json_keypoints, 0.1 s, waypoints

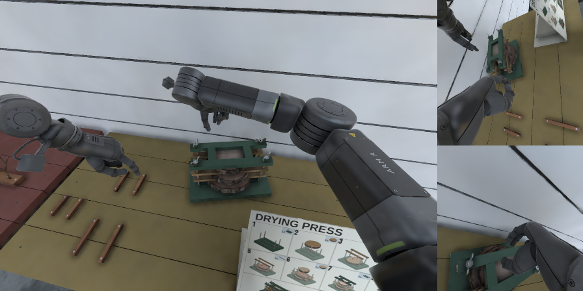R 550 4 282, 0 -1 -100, 80 -60 1, 33, tips 15 23 124, 24 71 126, 6 71 125, -10 40 66, -22 39 59. L 345 282 282, -9 20 -98, -41 89 22, 0, tips 33 -78 94, 28 -110 121, 5 -40 64, -10 -37 59, -22 -37 55. Base. Camera 72 2 684, 68 -3 -73, -4 -100 0
{"right": {"points": [549.4, 4.9, 402.4, 528.8, 20.0, 282.2, 570.9, -11.8, 282.6], "thumb": [14.9, 23.0, 124.0], "index": [23.6, 70.7, 125.5], "middle": [6.3, 70.8, 125.5], "ring": [-9.8, 40.4, 65.6], "little": [-21.5, 39.3, 59.1]}, "left": {"points": [355.7, 258.5, 399.1, 341.2, 291.1, 284.1, 349.5, 273.4, 279.7], "thumb": [32.8, -78.0, 94.3], "index": [28.3, -109.5, 121.3], "middle": [5.5, -40.0, 64.0], "ring": [-9.8, -37.5, 58.7], "little": [-21.9, -37.1, 54.9]}, "base": [0.0, 0.0, 0.000]}

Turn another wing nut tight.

{"right": {"points": [549.9, 3.1, 402.2, 529.2, 18.4, 282.0, 571.3, -13.5, 282.3], "thumb": [13.7, 22.6, 123.9], "index": [23.6, 70.6, 125.5], "middle": [6.1, 71.2, 125.6], "ring": [-9.9, 41.3, 65.1], "little": [-21.4, 39.4, 58.9]}, "left": {"points": [356.5, 256.9, 398.9, 342.0, 290.1, 284.0, 350.2, 272.4, 279.6], "thumb": [32.8, -78.2, 94.5], "index": [28.8, -108.9, 121.4], "middle": [5.5, -39.9, 63.9], "ring": [-9.8, -37.5, 58.5], "little": [-21.8, -37.4, 55.0]}, "base": [-14.9, 11.6, 0.138]}
